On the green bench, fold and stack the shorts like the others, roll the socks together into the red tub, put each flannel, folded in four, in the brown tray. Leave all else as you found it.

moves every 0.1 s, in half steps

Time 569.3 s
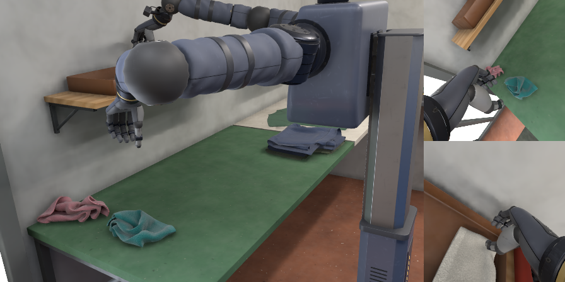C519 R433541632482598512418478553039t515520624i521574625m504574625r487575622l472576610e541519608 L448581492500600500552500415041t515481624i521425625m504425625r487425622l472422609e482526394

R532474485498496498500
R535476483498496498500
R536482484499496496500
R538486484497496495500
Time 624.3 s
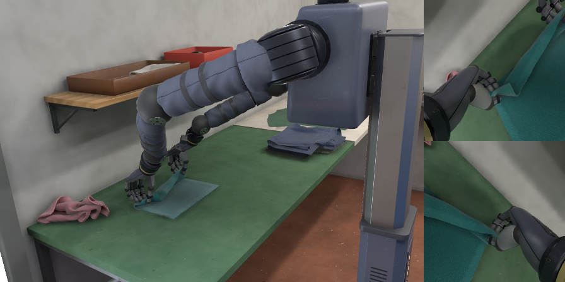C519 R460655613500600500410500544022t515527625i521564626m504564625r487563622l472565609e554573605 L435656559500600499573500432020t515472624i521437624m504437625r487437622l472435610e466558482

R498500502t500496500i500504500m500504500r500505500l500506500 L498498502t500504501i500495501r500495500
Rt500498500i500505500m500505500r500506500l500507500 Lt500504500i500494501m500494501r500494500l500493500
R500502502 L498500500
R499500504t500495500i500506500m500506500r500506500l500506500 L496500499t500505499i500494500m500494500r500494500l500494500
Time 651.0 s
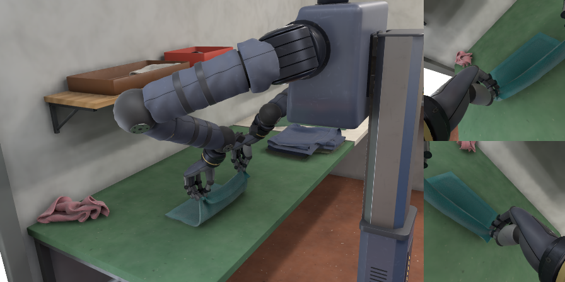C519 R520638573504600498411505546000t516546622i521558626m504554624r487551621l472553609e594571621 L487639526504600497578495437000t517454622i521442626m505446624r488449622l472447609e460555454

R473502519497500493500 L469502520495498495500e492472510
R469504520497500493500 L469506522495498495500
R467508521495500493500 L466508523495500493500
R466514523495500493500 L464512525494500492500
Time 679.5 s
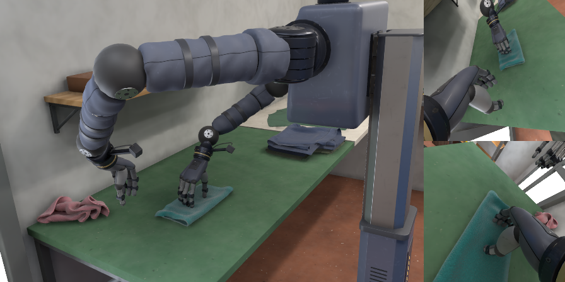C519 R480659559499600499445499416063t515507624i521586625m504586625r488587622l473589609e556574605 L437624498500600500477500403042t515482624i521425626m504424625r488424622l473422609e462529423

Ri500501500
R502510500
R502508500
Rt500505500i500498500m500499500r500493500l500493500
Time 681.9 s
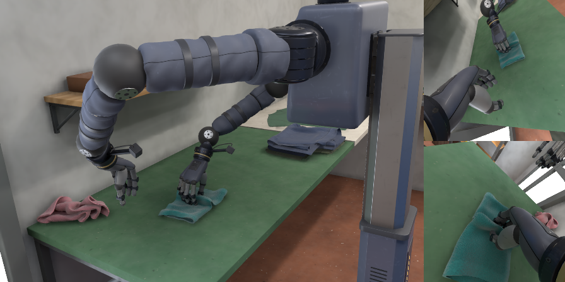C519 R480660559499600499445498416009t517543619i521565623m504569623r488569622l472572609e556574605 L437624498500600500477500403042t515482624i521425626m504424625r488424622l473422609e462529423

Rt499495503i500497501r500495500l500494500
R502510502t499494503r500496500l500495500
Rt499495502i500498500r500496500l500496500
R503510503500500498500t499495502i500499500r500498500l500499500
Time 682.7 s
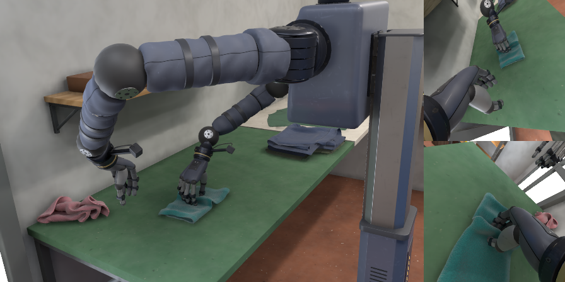C519 R480660559499600499445498416026t515528624i521568625m504569625r488570622l472573609e556574605 L437624498500600500477500403042t515482624i521425626m504424625r488424622l473422609e462529423

R502512500t500489501i500507500m500504501
Rt500490501m500504501
Rt500491501i500505500
Rt500503500i500499500m500501500r500495500l500494500
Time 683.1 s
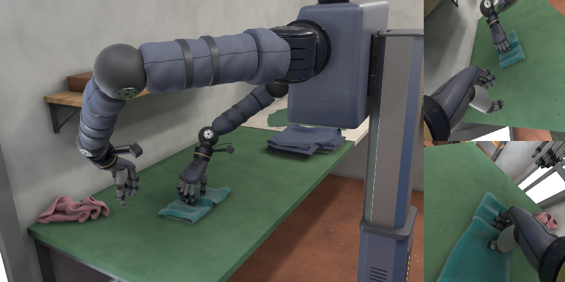C519 R480660559499600499445499416036t515521624i521573625m504572625r488572622l472574609e555574605 L437624498500600500477500403042t515482624i521425626m504424625r488424622l473422609e462529423

R503510503t501516497i500493499m500497499
Rt503529491i500485497m500493498
Rt504535486i499482495m500490497
R500510500t504529486i499483495m500490498r500498500l500498500
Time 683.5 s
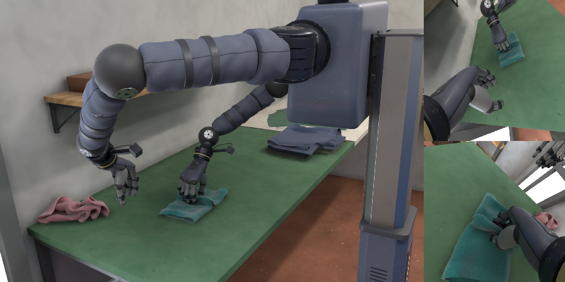C519 R480660559499600499445499416008t516542619i521564623m504566623r488566622l472569609e556574605 L437624498500600500477500403042t515482624i521425626m504424625r488424622l473422609e462529423

Rt502519491i499487496r500497500l500497500
R502510502t502514494i500489497m500494499
Rt501510497i500491499m500495500r500497500l500497500
Rt501504499i500494499m500497500l500497500
Rt500501501i500496500r500497500
Rt500501500m500498500r500497500l500497500
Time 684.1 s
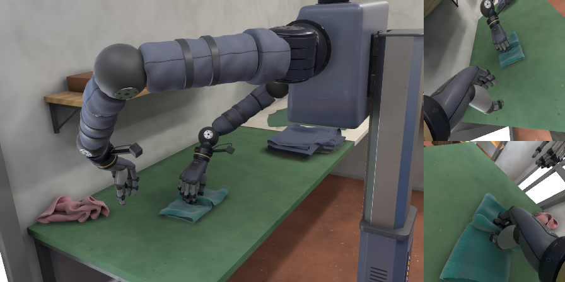C519 R480660559499600498445498416009t516540621i520563624m504564624r488562622l472563609e556575604 L437624498500600500477500403042t515482624i521425626m504424625r488424622l473422609e462529423

Rt500500501i500498500
Rt501508498i500494499m500496500
Rt502517493i500489496m500494498
Rt504529485i500481493m501490497
Rt504532482i499479492m501489496r500498500
R503510503t504532481i499479491m501489496
Rt504533481i499478491m500488496r500498500l500498500
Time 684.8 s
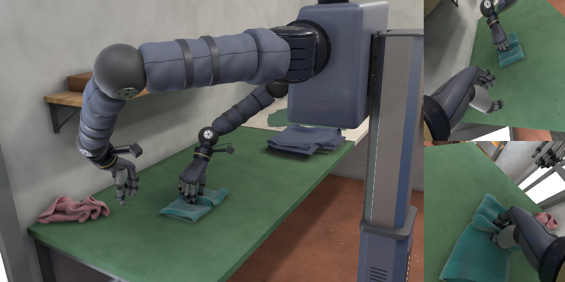C519 R480660559499600498445498416005t516541621i520562625m504562624r488560622l472562609e556575605 L437624498500600500477500403042t515482624i521425626m504424625r488424622l473422609e462529423

hold
R502512502t505533480i499477491r500498500
Rt504534479m500487495r500497500l501498500
hold
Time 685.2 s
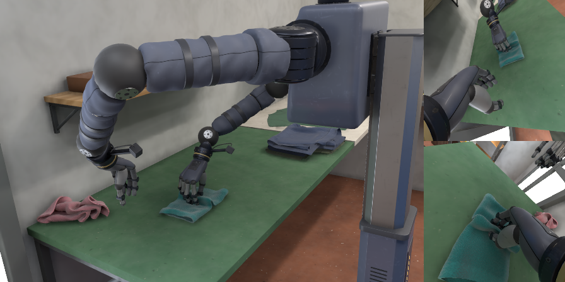C519 R480660559499600498445498417005t517542622i526561625m504562625r488559622l472560609e556575604 L437624498500600500477500403042t515482624i521425626m504424625r488424622l473422609e462529423

Ri493478491
Rm501487495l500499500
Rr500498499
Rt507535479i501476490m502487495
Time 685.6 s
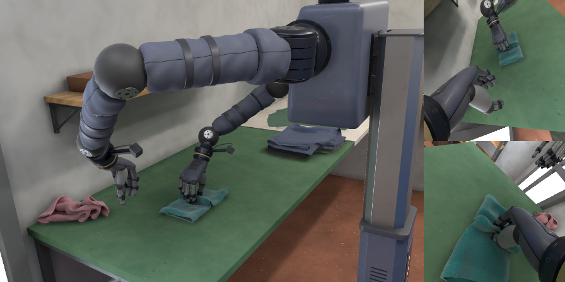C519 R480660559499600498445498416004t513542621i517561625m503561625r488557622l473558609e556575604 L437624498500600500477500403042t515482624i521425626m504424625r488424622l473422609e462529423

hold
hold
R502494502
R502476502l500499500
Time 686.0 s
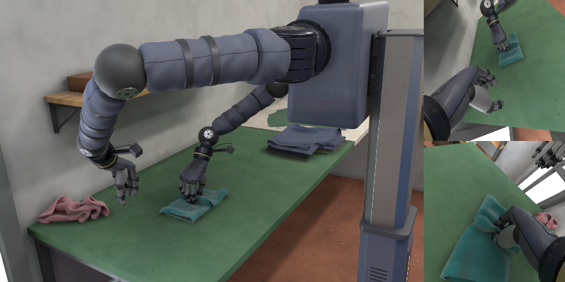C519 R480659559499600499445498416004t513542622i516561625m504562625r487556622l473558609e556574605 L437624498500600500477500403042t515482624i521425626m504424625r488424622l473422609e462529423

R500462500m501486494
R500452500
R500444498
R500440500500502500500e500452529
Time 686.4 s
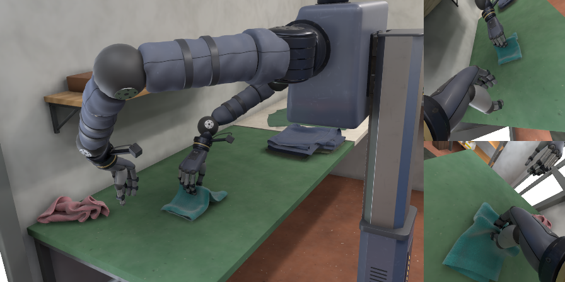C519 R480649559499600499445499416004t513542622i516561625m504561625r487556622l473557609e556568610 L437624498500600500477500403042t515482624i521425626m504424625r488424622l473422609e462529423

R498436500500504500500
R498436502500506498500
R500438500500506498500r500498500
R500440500500506498500 L500502500
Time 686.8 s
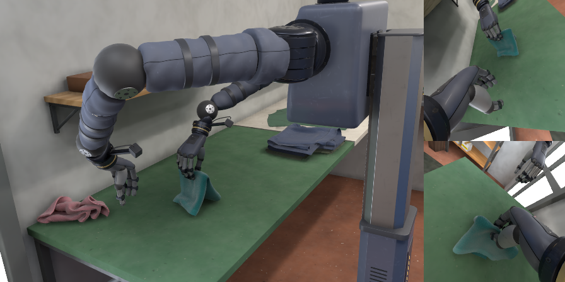C519 R480635559500600499442499418004t513542622i516561625m504561625r487556622l473557609e557559615 L437624498500600500477500403042t515482624i521425626m504424625r488424622l473422609e462529423

R500444500500506498500
R500448500500506498500e500456516
R500454500500506500500
R500460500500504500500
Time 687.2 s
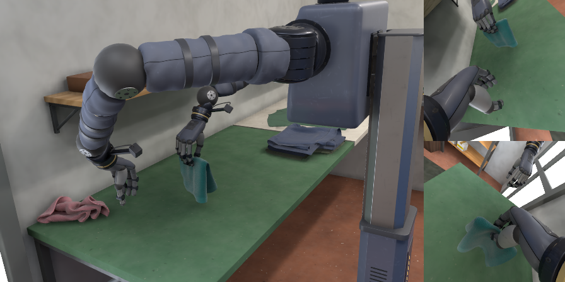C519 R480624559500600500439500421004t512542622i516561625m504561625r487556622l473557609e557551618 L437624498500600500477500403042t515482624i521425626m504424625r488424622l473422609e462529423

R500476500
R500492500500502498500i503476490
R500502500
Ri501475489
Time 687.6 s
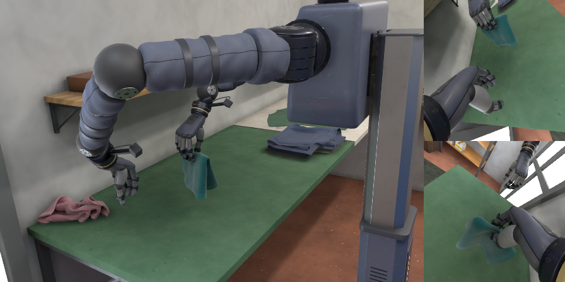C519 R480620559501600500437501422004t516541622i525560625m504561625r487556622l473557609e557549619 L437624498500600500477500403042t515482624i521425626m504424625r488424622l473422609e462529423

Rt505536478i494477490l500499500
Rm500485494
hold
Rt506537478i490481491r500498499
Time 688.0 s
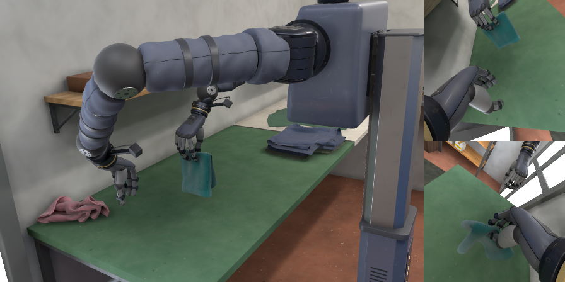C519 R480620559501600500437501422002t516541622i531556624m504562626r487556622l472556609e557550619 L437624498500600500477500403042t515482624i521425626m504424625r488424622l473422609e462529423

Ri489482492m501484493
Rl500499500
Ri492478490
Rt508537478i497476489r500498500
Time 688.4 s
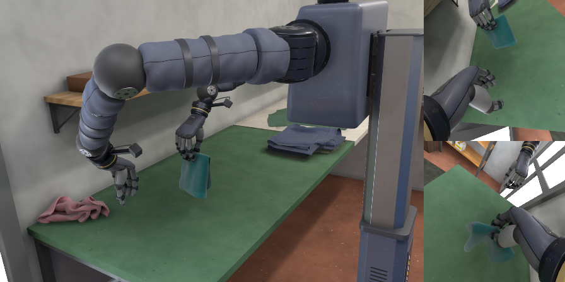C519 R480620559501600500437500422003t512542622i523559625m503562626r487555622l472555609e557550619 L437624498500600500477500403042t515482624i521425626m504424625r488424622l473422609e462529423

hold
Rt508537477
Ri499475488
Rm502483492
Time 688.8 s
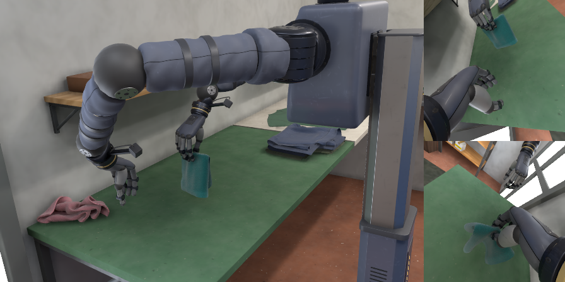C519 R480620559501600500437500422003t510543622i519559625m503563627r487555622l472555609e557550619 L437624498500600500477500403042t515482624i521425626m504424625r488424622l473422609e462529423

hold
Ri498475489
hold
hold
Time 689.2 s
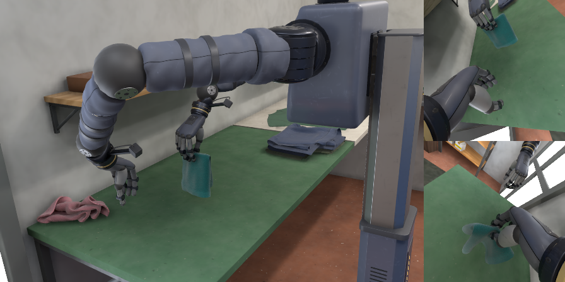C519 R480620559501600500437501422003t512542622i523559626m505563627r487555623l472555609e557550619 L437624498500600500477500403042t515482624i521425626m504424625r488424622l473422609e462529423

Rt509538477m499482492r501497499l500499500
hold
hold
hold
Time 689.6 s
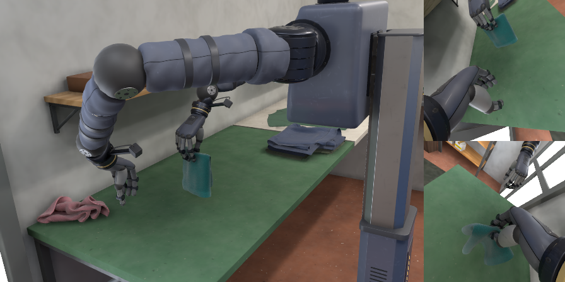C519 R480620559501600500437501422003t512542622i524559626m502562627r487554622l472554609e557550619 L437624498500600500477500403042t515482624i521425626m504424625r488424622l473422609e462529423

hold
hold
hold
hold
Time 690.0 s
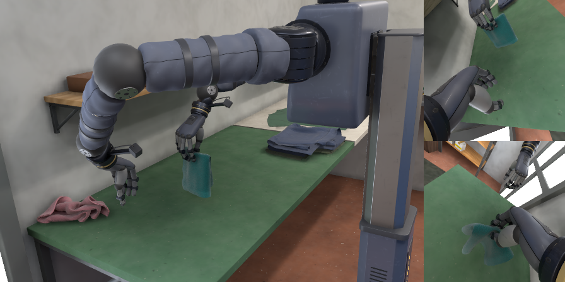C519 R480620559501600500437501422003t512542622i524559626m502562627r487554622l472554609e557550619 L437624498500600500477500403042t515482624i521425626m504424625r488424622l473422609e462529423

hold
hold
hold
hold
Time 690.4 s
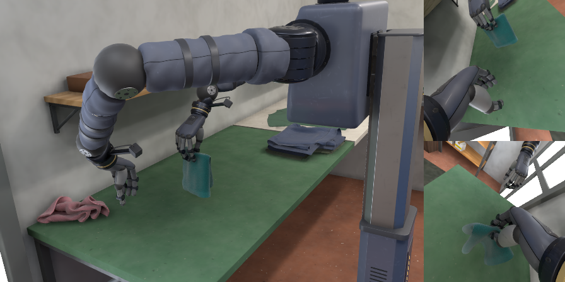C519 R480620559501600500437501422003t512542622i524559626m502562627r487554622l472554609e557550619 L437624498500600500477500403042t515482624i521425626m504424625r488424622l473422609e462529423

hold
hold
hold
hold
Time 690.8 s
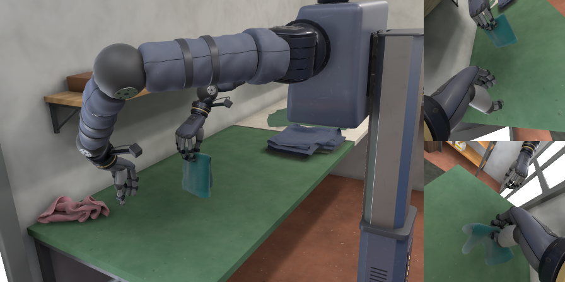C519 R480620559501600500437501422003t512542622i524559626m502562627r487554622l472554609e557550619 L437624498500600500477500403042t515482624i521425626m504424625r488424622l473422609e462529423

hold
hold
R500484500502508502500
R502466500502518502500
R502458502500522500500
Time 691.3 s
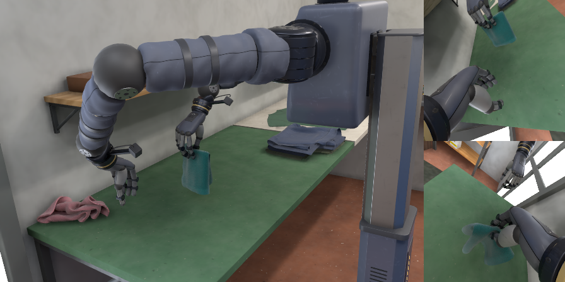C519 R480616559500600500433500426003t512542622i524559626m502562627r487554622l472554609e558547620 L437624498500600500477500403042t515482624i521425626m504424625r488424622l473422609e462529423

R502458500500524500500
R502456502500524500500e508460512
R502454502500524500500
R502452502500526500500
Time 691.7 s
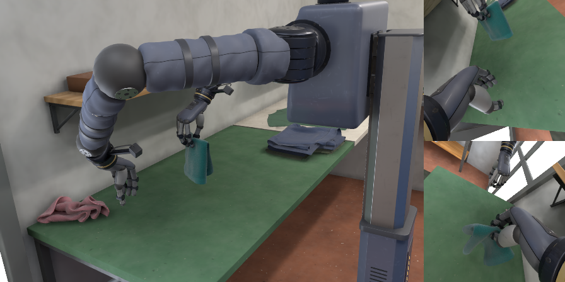C519 R480606559500600500421500439003t511542622i524558626m502562627r487554622l472554609e560540622 L437624498500600500477500403042t515482624i521425626m504424625r488424622l473422609e462529423

R503450503500528500500
R503448505500530500500r500497499
R503444505500530500500
R503442505500530498500
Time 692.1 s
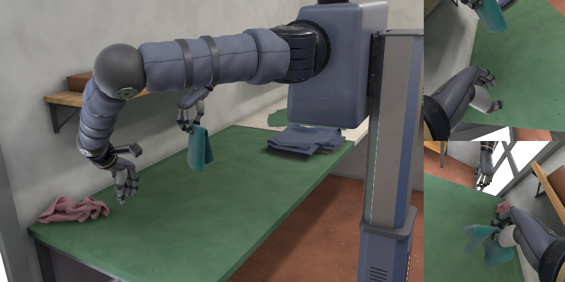C519 R481595560500600500410500457003t510542622i524558626m502562627r487554623l472554609e562535624 L437624498500600500477500403042t515482624i521425626m504424625r488424622l473422609e462529423

R503438505502532500500e501456504
R503436505502534500500
R505434505500536500500
R505432507500536500500
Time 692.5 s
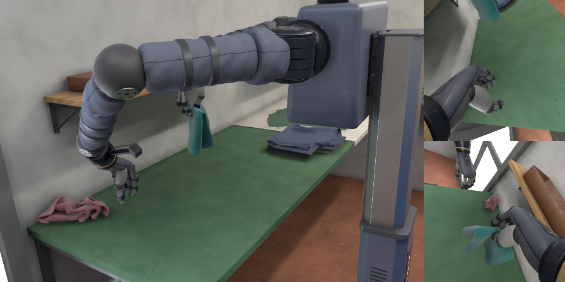C519 R482581561500600500402500481002t509542622i524557625m502562627r487555623l472554609e562527624 L437624498500600500477500403042t515482624i521425626m504424625r488424622l473422609e462529423

R504430509502536502500
R504428509502536502500r502492496
R506428512502536502500e496446491
R505430513500534502500e495444487
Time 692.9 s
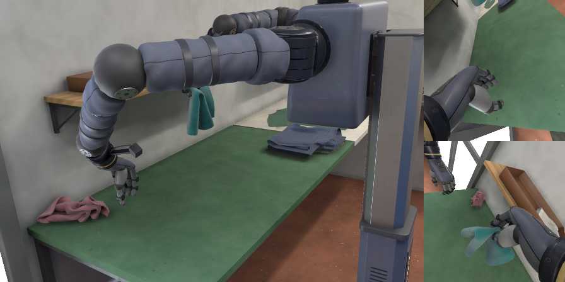C519 R482565564498600501400498508002t508542622i524557625m502562627r487554622l472554609e561519623 L437624498500600500477500403042t515482624i521425626m504424625r488424622l473422609e462529423

R505430513500534502500m502482492r501493497l500499500
R503432513502534502500
R503436513502534502500i496477489
R503440513502532502500t513539477
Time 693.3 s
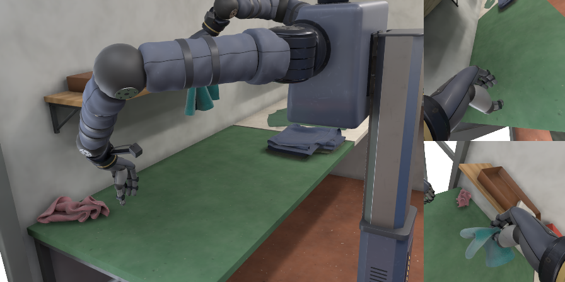C519 R483552566496600502404496529002t508542622i524556625m502562627r487554622l472553609e560509621 L437624498500600500477500403042t515482624i521425626m504424625r488424622l473422609e462529423

R503446513500530500500
R503450515502530500500m503481491
R500454516502528502500i498477488e496458481
R499458514502526502500
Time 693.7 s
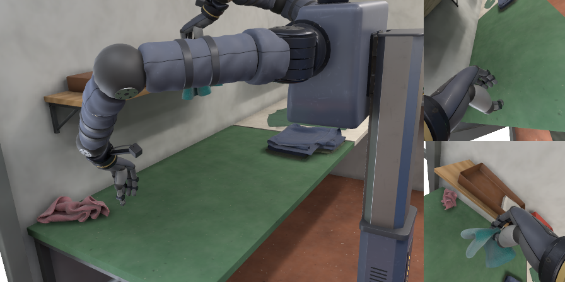C519 R484539570495600504415494552002t506542622i521556625m504563627r487555622l472553609e559502617 L437624498500600500477500403042t515482624i521425626m504424625r488424622l473422609e462529423

R498462516502526502500
R496464518502524502500
R496466518502524500500i497478489
R496468518502522500500
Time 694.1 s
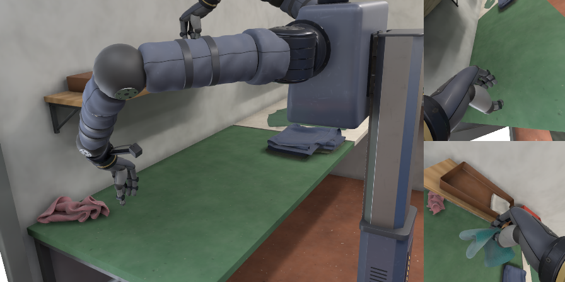C519 R483530574495600505426493566002t506542622i522555625m505563627r487555623l472553609e558497614 L437624498500600500477500403042t515482624i521425626m504424625r488424622l473422609e462529423

R497472516502520502500
R498484510502514502500
R499496504
hold
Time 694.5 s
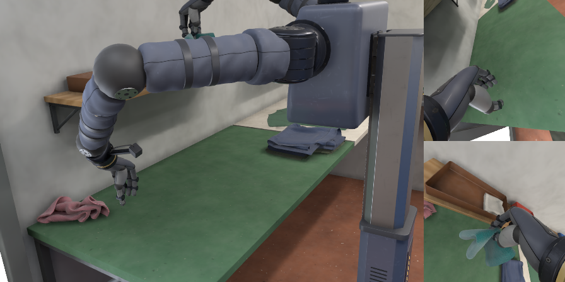C519 R482526576495600507433491573001t506542622i522554625m505563627r487555623l472553609e557494612 L437624498500600500477500403042t515482624i521425626m504424625r488424622l473422609e462529423

hold
hold
B500500505
B500500518
